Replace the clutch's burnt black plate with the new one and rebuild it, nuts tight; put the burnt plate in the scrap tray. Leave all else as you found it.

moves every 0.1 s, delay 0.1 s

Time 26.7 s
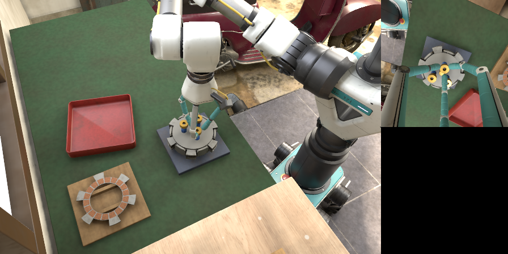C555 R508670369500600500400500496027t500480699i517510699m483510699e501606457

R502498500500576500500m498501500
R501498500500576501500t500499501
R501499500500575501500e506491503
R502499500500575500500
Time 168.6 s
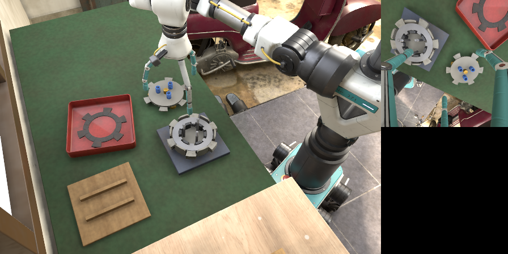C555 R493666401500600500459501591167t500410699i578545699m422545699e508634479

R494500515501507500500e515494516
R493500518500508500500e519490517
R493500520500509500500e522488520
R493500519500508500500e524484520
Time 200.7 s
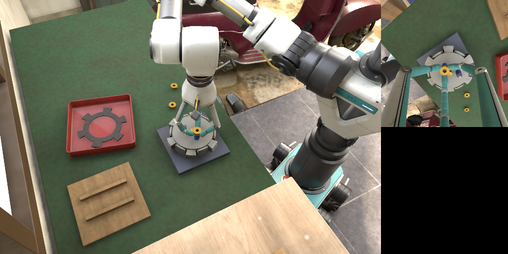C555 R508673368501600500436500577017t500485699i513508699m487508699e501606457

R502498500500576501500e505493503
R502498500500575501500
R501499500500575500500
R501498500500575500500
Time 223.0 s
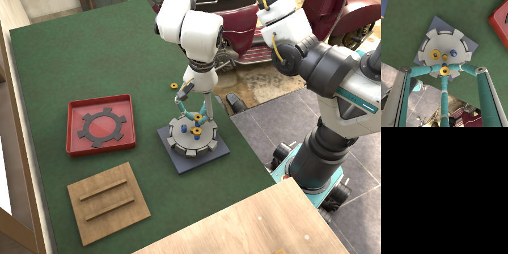C555 R508673379500600500477500597018t500486698i513508698m486508698e529577463

R500499499500576500500e496505502
R500499500500576501500e496505502
R500499500500575501500e498503502
R500499500500575501500e499501501
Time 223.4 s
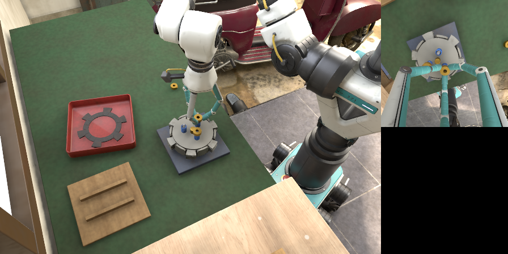C555 R508673380500600500562500579018t500486698i513508698m486508698e529577464

R500499500500575500500e500500500
R500499501500576500500e500500501
R501499501500576500500e500500501
R501499501500575501500e499502501
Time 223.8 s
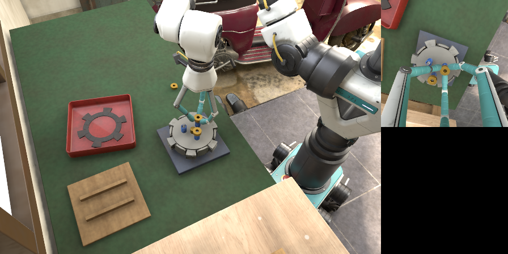C555 R508673380500600500600500501018t500486698i514508698m487509698e530577464

R502499501500575501500e497503502
R502499500500575500500e496504502
R502499500500576500500e500499499
R502499500500572500500t500511497i482490493m517489493e504495497
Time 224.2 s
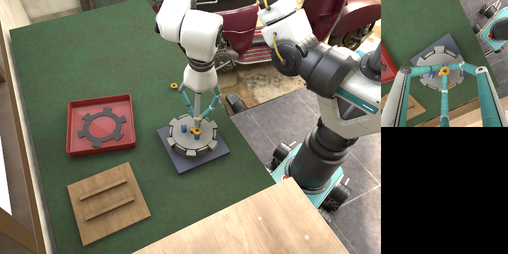C555 R508673380500600500564500423018t500486698i514508698m487508698e530577464

R502499500500552500500t500504499i494497498m506496498
R502499500500525500500t500499500i500501500m499500500
R501497500500486500500i501501500m499501500
R501494500500454500500m501500500
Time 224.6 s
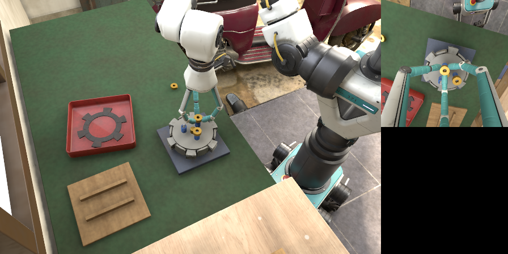C555 R508673380500600500515500401021t500484699i515508699m485509698e532575463

R501492500500434500500m501500500
R501491500500427500500t500498500i502501500m498501500
R502493500500425500500i502501500m498502500
R502495500500425500500t500497500
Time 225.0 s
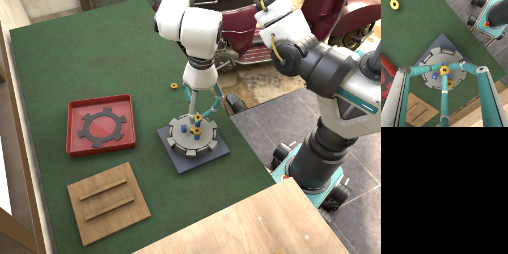C555 R508671380500600500578500437023t500483698i516509699m484510699e523586468

R501498500500425501500t500497500i502501500m498501500
R501499499500425501500t500497501i502501501m498500501e476533503
R502499499500424500500t500497501
R502498499501424500500
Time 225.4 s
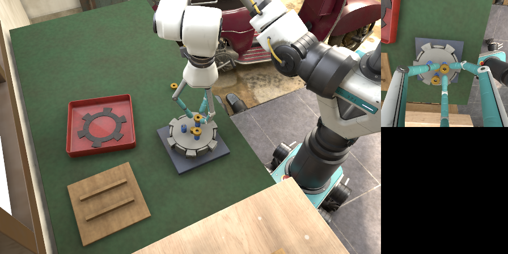C555 R508670380500600500598501522030t500479699i519511699m481511699e515597469

R501498500501425500500
R501498500500425500500
R501499500500425500500
R501499500500424500500
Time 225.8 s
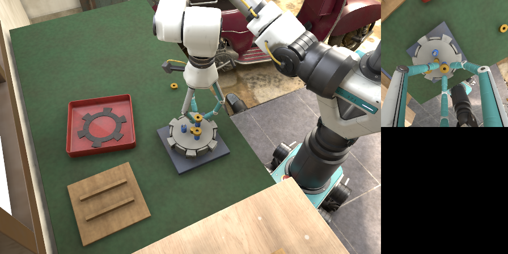C555 R508670380500600500544500590032t500478699i519511700m481511700e510603468

R502499500500424500500
R502499499500424500500
R501499500500425500500
R501499500500425500500
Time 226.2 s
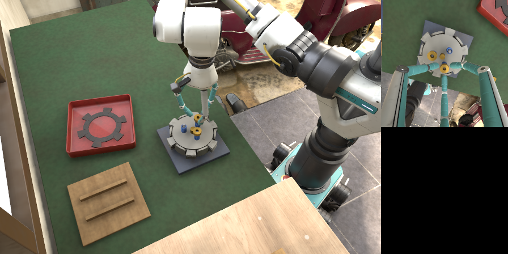C555 R508670380500600500467500594032t500478699i519511700m481511700e508606468

R501498500500425500500e492517500
R502498500500424500500i499500500m501500500
R502499500500424500500t500505499i493496498m507496498
R502501499500424500500t500501500i499499500m501499500
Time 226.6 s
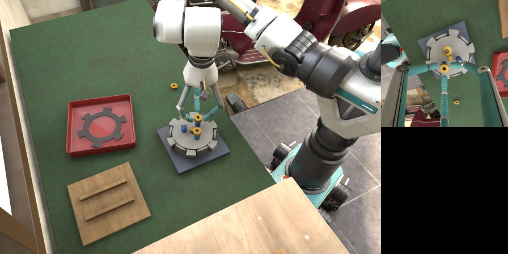C555 R508670380500600500403500523031t500478699i519511700m481511700e506611468

R501503500500425500500
R501505500500425500500m497502501
R501505500500424500500
R502504500500428500500
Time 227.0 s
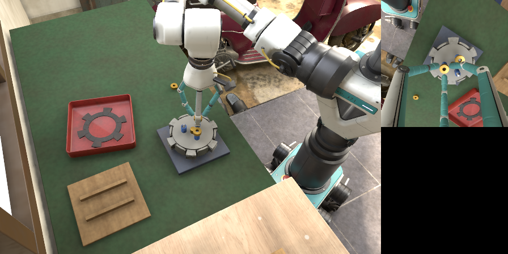C555 R508672380500600500421500438028t500479699i518510699m482510699e504614467

R502502499500449500500
R501500499500472501500t500503500i497499500m502499500
Rt500505500i496498500m504497500
R501499500500496500500i496498500
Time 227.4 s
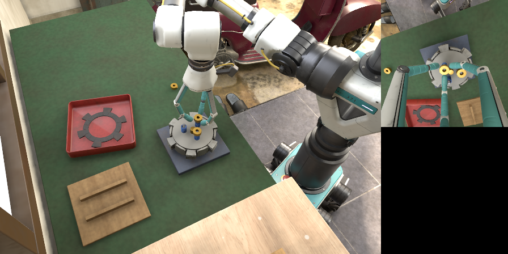C555 R508673380500600500467500406026t500481699i517510700m483510699e504615467

Rt500505500i496497500m504497500
Rt500499500i499500500m504498500
Rt500502499i498499499m501499499
Rt500509497i489494496m510495496
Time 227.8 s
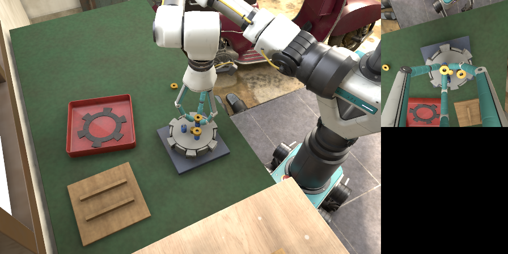C555 R508673380500600500469500405021t500482700i515509700m486508700e504615467

R502499500t500516494i481489492m517490492
Rt500515495m517490493
R502499500500501501500
R502498499500502501500t500513496
R501498500500515500500e499504500
R501499500500538500500
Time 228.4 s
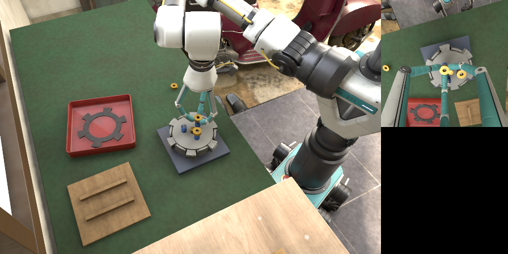C555 R508673380500600500464500407018t500484699i514508699m487508699e504615467

R501499500500559500500
R502498500500570500500
R502499500500573500500e502499502
R502499500500574500500
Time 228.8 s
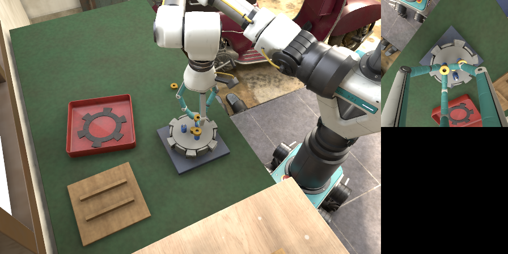C555 R508673380500600500416500446018t500484699i514508699m487508699e504614467

R502499500500574500500
R502498500500575500500
R502498500500575501500e503497504
R502499500500575501500
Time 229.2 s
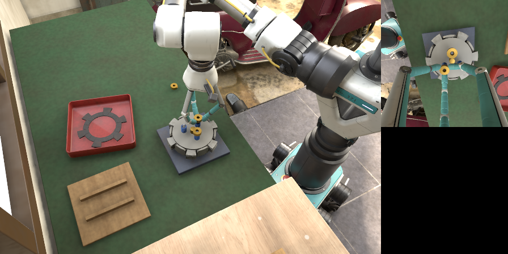C555 R508673380500600500409500541018t500484699i514508699m487508699e506611468

R502499500500574500500t500514496i482489493m517489493
R502499500499574500500t500513496i483490493m516489494
R502499500499574500500
R502498500500575501500e505493502
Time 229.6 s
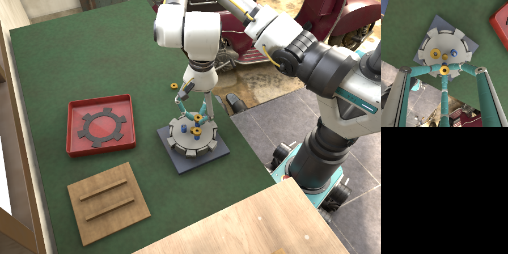C555 R509673380500600500474500597018t500484699i514508699m487507699e508608469

R502499499500575500500
R501499499500575500500
R501499499500575500500i482490493
R501499499500574500500
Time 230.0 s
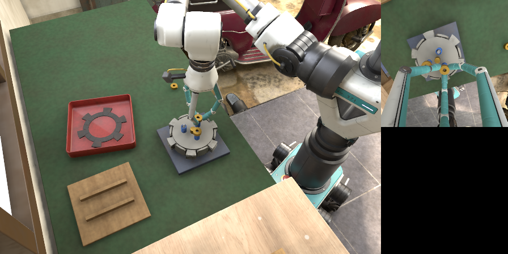C555 R509673380500600500558500581018t500484699i514508699m487507699e510603469

R501499499500574500500
R501499500500574500500e511485501
R501499500500575500500
R501499499500575501500
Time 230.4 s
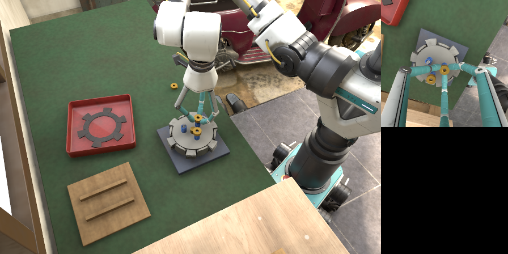C555 R509673380500600500600500507018t500484699i514508699m487507699e515596468

R501499499500575501500e516476498
R501499500500574500500
R501499500500574500500
R501499500500574500500
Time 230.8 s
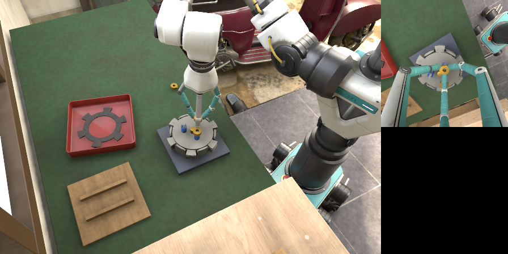C555 R508673380500600500568500427018t500484699i514508699m487507699e521587467

R501498500500562501500t500506498i491495497m508495497
R501499500499540500500t500499500i500499500m501500500
R501497500499505500500i501500500m499500500
R501495500500469500500t500499500i501501500m499501500
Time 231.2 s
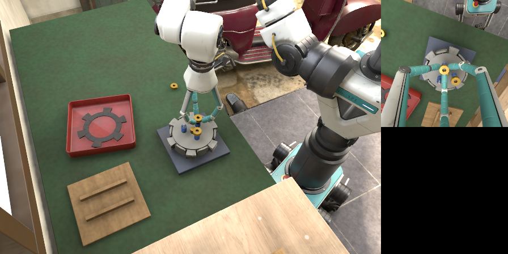C555 R508673379500600500522500402021t500482699i515508700m486508699e528579465

R502493500500443500500e476531510
R502491500500430500500t500499500i501501500m499501500e472536510
R501492500500426500500t500496500i503502500m497502500e473536508
R501494500500425501500e476533505
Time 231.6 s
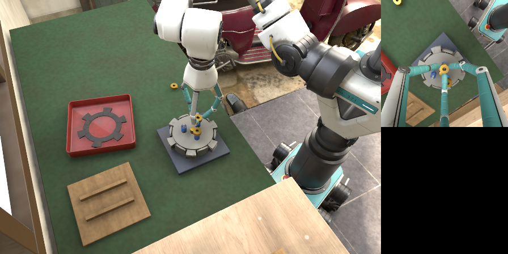C555 R508671379500600500582500443025t500480699i516510700m485509700e520589468

R501497500500424501500t500498500i503502500m496502500e479530502
R502499500501424501500
R502499500501424500500t500500501
R502499500501425500500t500499500
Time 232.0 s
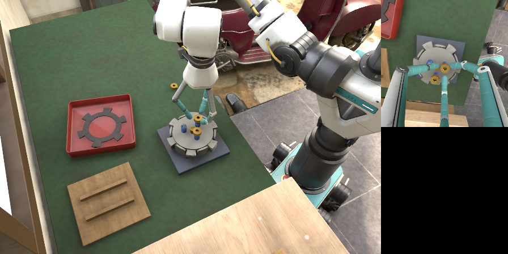C555 R508670380500600500598500518031t500478699i519511700m481511700e515596469

R501499500500425500500
R501499500500425500500
R501498500500424500500
R502498500500424500500e489520500
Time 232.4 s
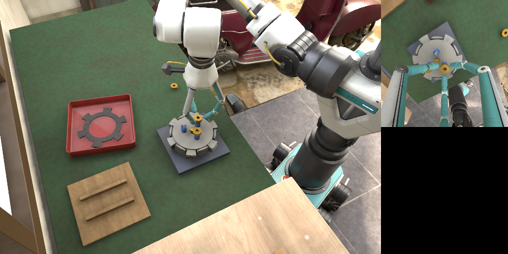C555 R508670380500600500548500588032t500477699i519511700m481511700e511602468

R502499500500424500500
R501499500500425500500
R501499500500425500500
R502499500500425500500
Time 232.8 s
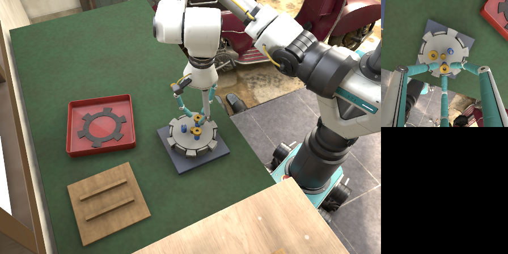C555 R508670380500600500461500592032t500477699i519511700m481511700e507607468

R502499500500424500500
R502499500500424500500
R501499500500424500500t500501500i498498499m503499499e493515498
R501500500500425500500t500507498i490494497m510494497
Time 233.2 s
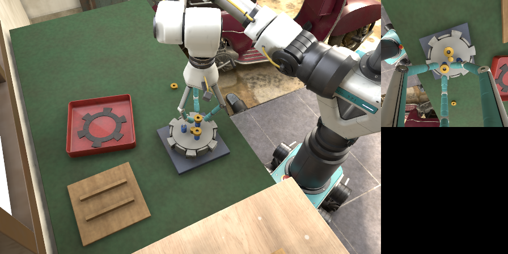C555 R509670380500600500401500516032t500477699i519511699m481511699e505611467

R501502500500425500500t500501499i497498499m503499499
R502504500500424500500t500508498i490495497m509494497
R502505500500424500500t500497502i505503502m495503502
R502505500500424500500m495503502
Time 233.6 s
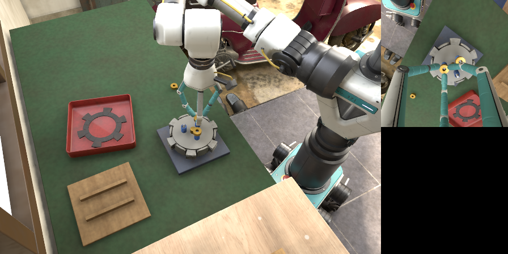C555 R508671380500600500426500433019t500483698i512509697m486506697e504614467

R502505500500438500500i507502503m494505503
R501502500500461501500i503501501m497502501
R501500500500482501500t500506500i496497500m504498500
Ri494497500
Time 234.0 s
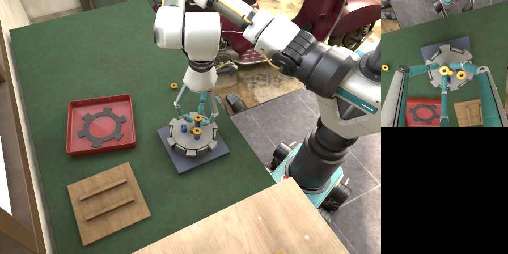C555 R508673380500600500473500404028t500480700i518510700m482510700e503616467

R502499500500498500500t500506500m505497500
Rt500501500i499500500m505497500
Rt500503499i497498499m502499499
Rt500510497i488493496m511494496
Rt500516494i481489492m517490492
Ri481489492m518490492
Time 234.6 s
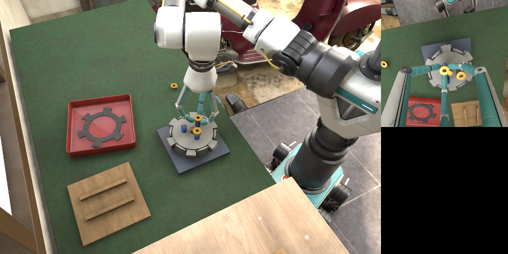C555 R509673380500600500475500403018t500485699i513508700m487508699e503616467

hold
R501498499500501500500
R501498499500506500500m517489493
R501498499500526500500
R502498500500549500500e500503501
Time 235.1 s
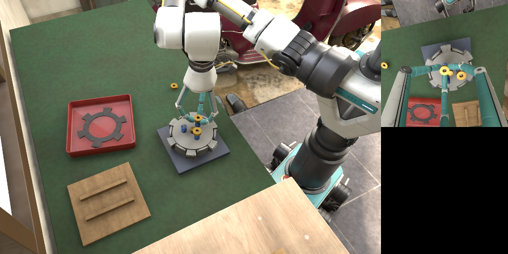C555 R508673380500600500466500406018t500485699i514507700m487508699e503615467

R502498500500566500500
R502498500500573500500
R501498500500575500500
R501498499500575501500
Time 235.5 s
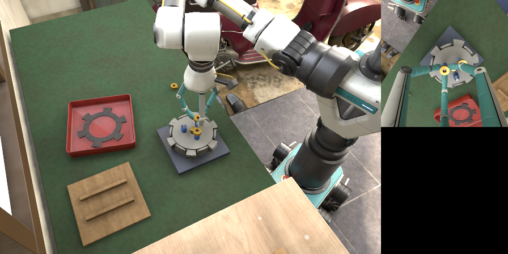C555 R509673380500600500408500460018t500485699i513508700m487508699e504614467

R501498500500575500500
R502498500500575500500e502499502
R501498500500576500500
R501498500500576500500
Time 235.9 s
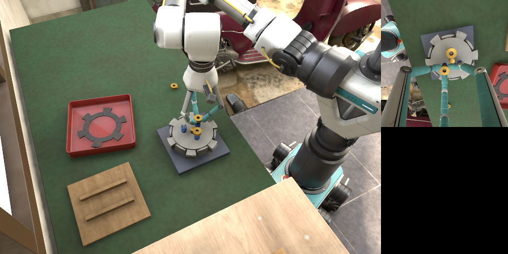C555 R509673380500600500411500546018t500485699i513508700m487508699e505612468

R502498500500575501500
R502498500500575501500
R502498500500575500500
R501498500500575500500e504496503
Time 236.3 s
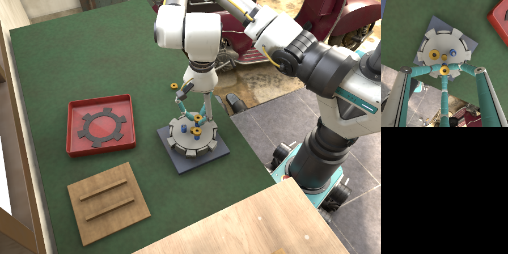C555 R509673380500600500480500598018t500485699i514508700m487508699e507608468

R501498500500575500500
R501498500500575501500
R502498500500576501500
R502498500500576500500
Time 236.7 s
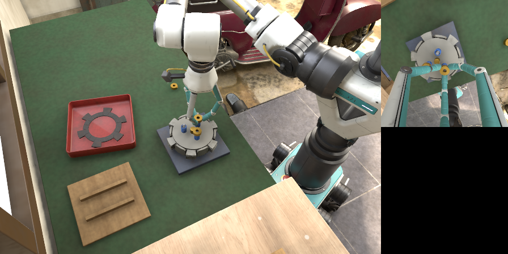C555 R508673380500600500564500577018t500485699i513508700m487508699e509605468

R502498500500575500500e508488502
R501498500500575500500
R502498500500575501500
R502498500500575501500
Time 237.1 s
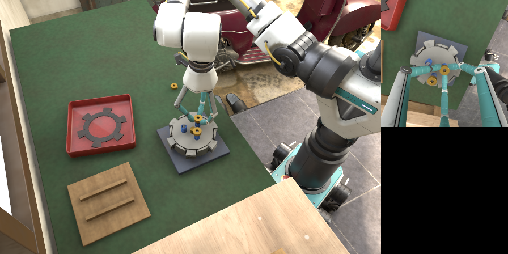C555 R508673380500600500600500498018t500485699i513508700m487508699e513598468

R502498500500575501500e514480500
R502498500499575500500
R501498500499576500500
R501498500499572500500t500511497i486492495m513491495
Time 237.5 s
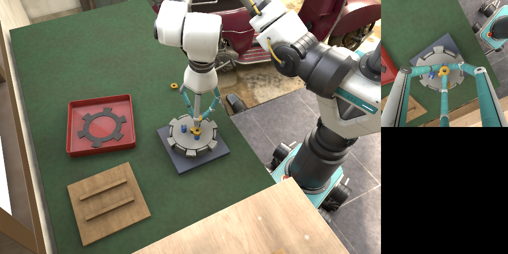C555 R508673380500600500561500421018t500485699i513508700m487508699e519590468

R502498499500552500500t500504499i495497498m504497498
R502498499500524500500t500499500i501500500m499500500
R501496500500486500500t500499500i501501500m499501500
R501493500500454500500t500501500i499500500
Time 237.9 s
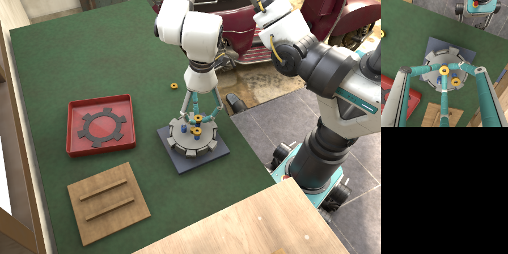C555 R509673380500600500523500403021t500483700i515508700m485508699e524584466

R501492500500435500500t500501500i500501500
R501492500500427500500t500497500i503502500m497502500
R501493500500425500500t500494499i506503499m495503500e478532504
R502496500500424501500m496502500e479531502
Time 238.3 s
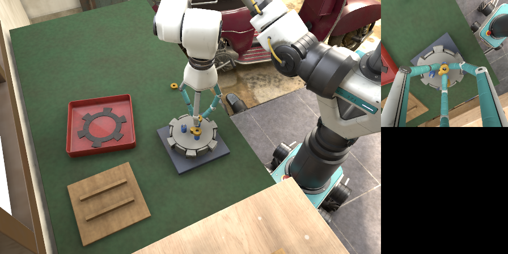C555 R508671380500600500589500454028t500480700i517510700m482510700e517594469

R502498500500424501500t500498500i502501500e481529501
R502499500500425501500
R502499500501425500500
R501499500501425500500
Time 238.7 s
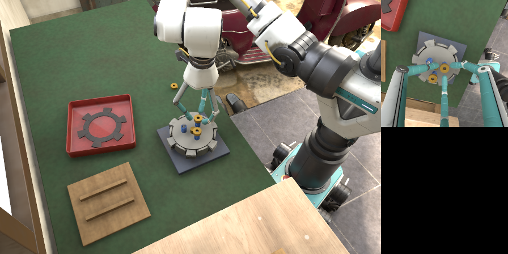C555 R509671380500600500591500540032t500477700i520511700m481511700e511602469

R501499500501424500500
R501499500500424500500
R501499500500424500500
R501499500500425500500
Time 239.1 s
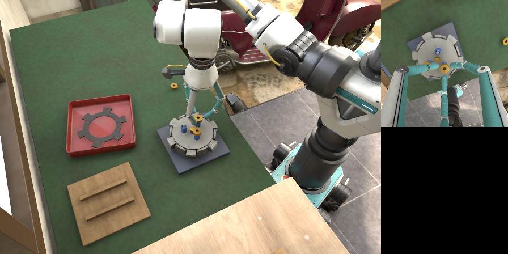C555 R508671380500600500525500597032t500478700i520511700m481511700e508606468

R502499500500425500500e491518500
R502498500500425500500
R502499500500424500500
R501499500500424500500
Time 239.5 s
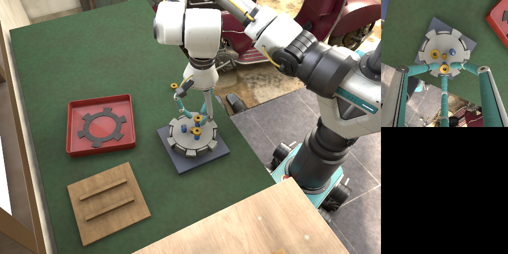C555 R508671380500600500440500580032t500478700i520511700m481511700e506610467

R501499500500424500500
R501499500500425500500t500501500i499499500
R502500500500425500500t500506499i493496498m507496498
R502501500500424500500t500501500i499499500m501499500
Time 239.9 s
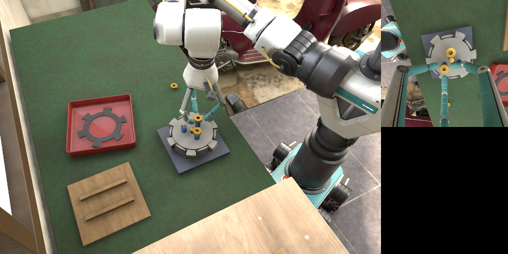C555 R508671380500600500401500514031t500478700i519511700m481511699e505612467

R502503500500424500500e495514501
R501505500500424500500
R501505500500425500500i501501500
R501504500501429501500
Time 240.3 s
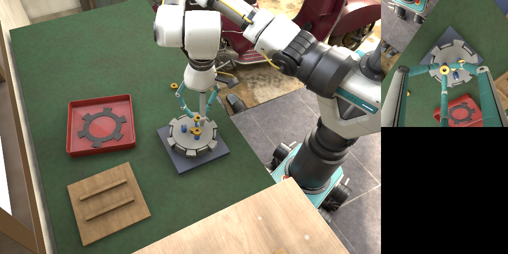C555 R508673380500600500435500424029t500479700i518510700m482510699e503616467

R502502500501449501500
R502500500500472500500t500503500i497499500m502499500
R502499500500489500500t500505500i496498500m504498500
R501499500500496500500t500505500i496497500m504498500
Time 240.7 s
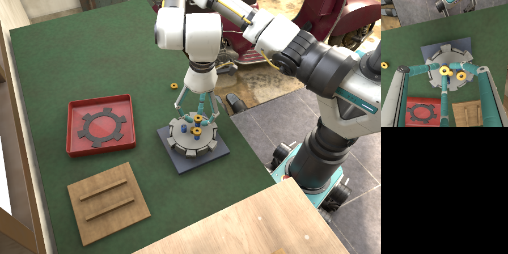C555 R509674380500600500475500403024t500482700i516509700m484509699e503616467

Rt500505500i496497500m504498500
Rt500501500i500499500m504498500
Rt500507498i491495497m508495497
Rt500514495i482490493m517490493
Rt500517493i478488490m520488491
Rt500514495i483490493m516491493
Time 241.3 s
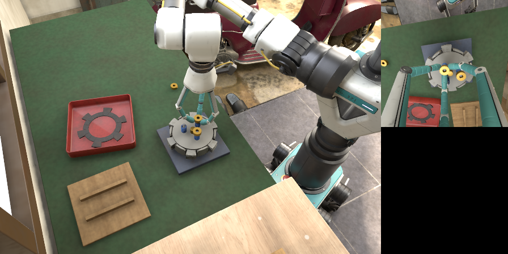C555 R508674380500600500477500403018t500485699i514508699m487508699e503616467

R502499500500501500500t500519492i475486488m523486489
R502498499500503500500t500522491i471484486m528484486
R502498499500513500500t500523491m528483486
R501498500500529500500e499505501
R502498500500543500500
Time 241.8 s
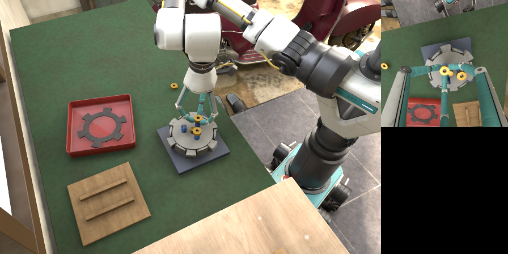C555 R508674380500600500463500407017t500485698i513508699m487508699e503616467

R502498500500551500500t500524491i469482485m530482485
R502498500500553500500
R502498500500554500500
R502498500500554501500
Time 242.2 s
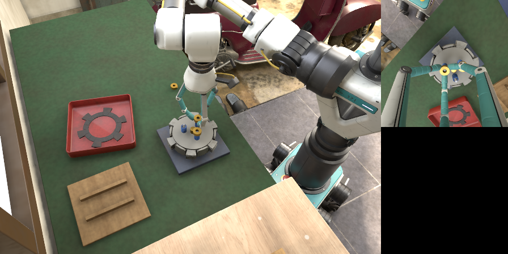C555 R509674380500600500416500445017t500486698i513508699m487508699e503615467

R502498500500554501500
R502498500500554501500
R502498500499555500500e501503503
R502498500499555500500
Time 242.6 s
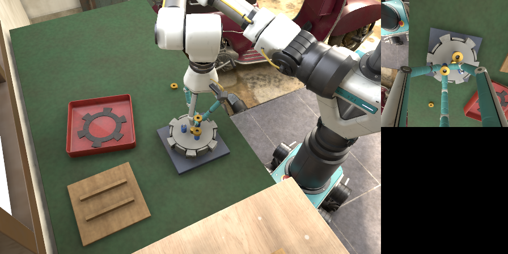C555 R509674380499600500400499506017t500486698i513508699m487508699e504613467

R502498500499554500500
R502498500500554500500i468483484m530481485
R502498500500554500500
R502498500500551500500i467483484m530480484
